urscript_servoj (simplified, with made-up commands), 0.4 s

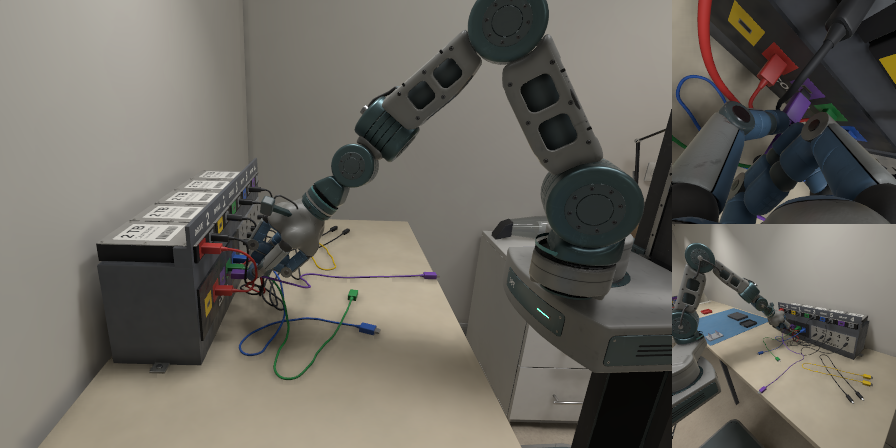R joints -49 74 24 119 -12 -3 73, 654 -26 106, 65 -7 -75, -9 -100 2, 0, tips 0 -6 156, -23 0 95, 0 12 156, 16 0 125. Torso joints 574. Base. Camera 574 665 434, -9 -94 -33, -100 8 3
servoj([-0.8471, 1.2903, 0.4232, 2.0799, -0.2149, -0.0517, 1.2739])
rq_move(255)
set_thumb([0.000, -0.006, 0.156])
set_index([-0.023, 0.000, 0.095])
set_middle([0.000, 0.012, 0.156])
set_ring([0.016, 0.000, 0.125])
set_torso([0.574])
set_base([0.000, 0.000, 0.0000])

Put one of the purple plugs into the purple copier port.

servoj([-0.8492, 1.2893, 0.4310, 2.0833, -0.2135, -0.0633, 1.2736])
set_thumb([0.000, 0.008, 0.147])
set_index([-0.023, 0.000, 0.098])
set_middle([0.000, -0.009, 0.143])
set_ring([0.020, 0.000, 0.120])
set_base([0.000, 0.000, 0.0001])
